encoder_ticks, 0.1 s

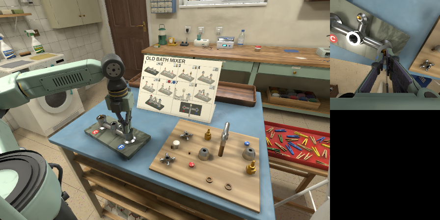R joints -78 103 76 122 72 95 -61, 604 96 100, 0 0 -100, 25 -97 0, 6. Torso joints 618. Base. Camera 216 -256 508, 76 35 -56, 40 -92 -4
1165,3218,2912,3435,2862,3127,1354,6,618,0,0,2048

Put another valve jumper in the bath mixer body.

1165,3218,2913,3436,2862,3127,1354,0,618,0,0,2048
